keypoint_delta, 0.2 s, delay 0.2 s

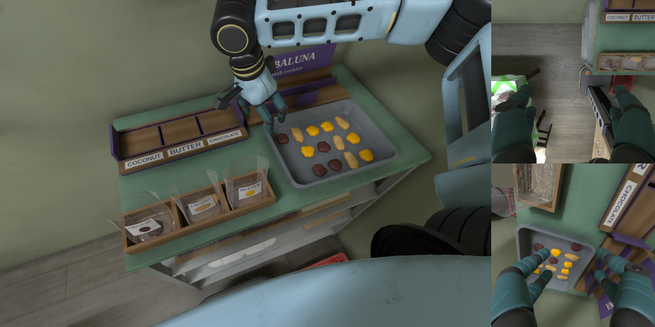R 41 382 381, 25 96 13, -61 5 79, 65, tips 19 -41 131, 19 40 131, -19 40 131, -19 -40 131. L -394 195 81, 0 100 0, 94 0 34, 112, tips 19 66 131, 19 -66 131, -19 -66 131, -19 66 131. Base. Head -20 57. Camera 1416, 0 84 54, 100 0 0

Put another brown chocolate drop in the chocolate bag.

R552572546497499478538492511t500500500i500500500m500500500r500500500 L500500500500500501500500501
